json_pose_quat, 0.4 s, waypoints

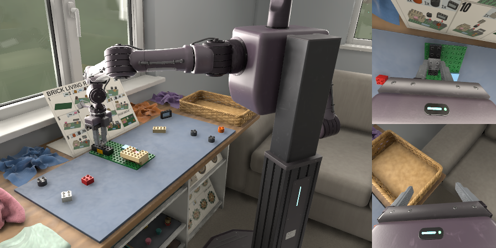R 451 -314 157, 65 -18 -74, -26 -96 1, 110. L 425 549 70, 0 0 -100, 56 -83 0, 31. Base. Camera -782 768 683, 81 -42 -41, -45 -89 3
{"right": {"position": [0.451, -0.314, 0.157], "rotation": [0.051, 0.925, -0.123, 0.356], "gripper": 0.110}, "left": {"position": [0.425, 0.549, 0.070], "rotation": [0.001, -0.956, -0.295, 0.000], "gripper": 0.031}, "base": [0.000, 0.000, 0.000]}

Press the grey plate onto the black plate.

{"right": {"position": [0.450, -0.314, 0.157]}, "left": {"position": [0.425, 0.549, 0.069], "rotation": [0.001, -0.956, -0.293, -0.002], "gripper": 0.000}}
